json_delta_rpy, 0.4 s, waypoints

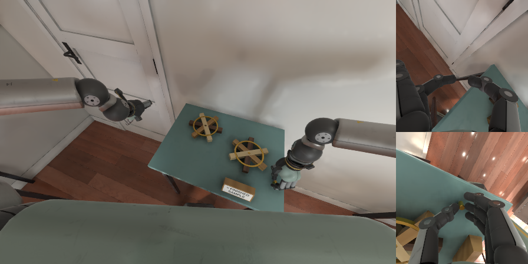R 298 -340 27, -15 -4 -99, -97 -21 16, 10, tips 0 -15 145, 23 13 147, 0 13 147, -23 12 147. L 578 302 162, 70 9 -71, 43 -84 33, 20, tips 0 20 129, 23 -103 129, 0 -18 131, -23 -100 131. Base. Camera 126 3 637, 57 3 -82, 5 -100 0

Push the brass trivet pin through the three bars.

{"right": {"position": {"x": 0.0, "y": 0.0, "z": 8.0}, "rotation": {"roll": 0.4, "pitch": -0.4, "yaw": 0.2}, "grip": 0.00, "thumb": {"thumb_x": 0.0, "thumb_y": 7.7, "thumb_z": -2.9}, "index": {"index_x": 0.0, "index_y": -2.6, "index_z": -1.1}, "middle": {"middle_x": 0.0, "middle_y": -5.0, "middle_z": -1.8}, "ring": {"ring_x": 0.0, "ring_y": -2.6, "ring_z": -1.1}}, "left": {"position": {"x": -0.2, "y": 0.1, "z": 0.3}, "rotation": {"roll": 0.1, "pitch": 0.5, "yaw": -0.2}, "thumb": {"thumb_x": 0.0, "thumb_y": 0.2, "thumb_z": 0.3}, "index": {"index_x": 0.0, "index_y": 0.6, "index_z": 0.4}, "middle": {"middle_x": 0.0, "middle_y": 0.6, "middle_z": -0.1}, "ring": {"ring_x": 0.0, "ring_y": -2.9, "ring_z": -2.9}}, "base": {"forward": 0.1, "left": 0.3, "turn_left": 0.0}}
